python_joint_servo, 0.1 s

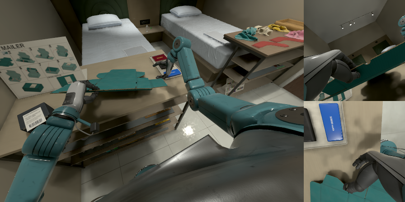R joints 51 19 6 73 36 -106 145, 627 -314 110, 67 57 -47, -48 -14 -86, 62, tips 15 8 124, 21 85 126, 4 85 125. L joints 28 26 -39 134 -5 -53 46, 502 44 220, 61 -42 -67, -68 16 -72, 0, tips 15 -39 123, 21 -50 125, 4 -53 124. Torso joints 283. Base. Head -27 53. Camera 143 -33 529, 53 -27 -80, -45 -89 0
right.servo_j([0.885, 0.323, 0.103, 1.283, 0.632, -1.847, 2.536])
right.gripper.move(0.062)
right.move_thumb(0.015, 0.008, 0.124)
right.move_index(0.021, 0.085, 0.126)
right.move_middle(0.004, 0.085, 0.125)
left.servo_j([0.486, 0.445, -0.672, 2.331, -0.082, -0.932, 0.807])
left.gripper.move(0.000)
left.move_thumb(0.015, -0.039, 0.123)
left.move_index(0.021, -0.050, 0.125)
left.move_middle(0.004, -0.053, 0.124)
torso.move(0.283)
base.move(0.000, 0.000, 0.000)
head.move(-0.470, 0.930)

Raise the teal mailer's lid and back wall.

right.servo_j([0.892, 0.308, 0.084, 1.263, 0.612, -1.820, 2.537])
right.gripper.move(0.054)
right.move_thumb(0.015, 0.014, 0.124)
right.move_index(0.021, 0.080, 0.126)
right.move_middle(0.004, 0.080, 0.125)
left.servo_j([0.486, 0.446, -0.672, 2.331, -0.081, -0.930, 0.807])
left.move_thumb(0.020, -0.067, 0.110)
left.move_index(0.019, -0.029, 0.114)
left.move_middle(0.005, -0.047, 0.121)
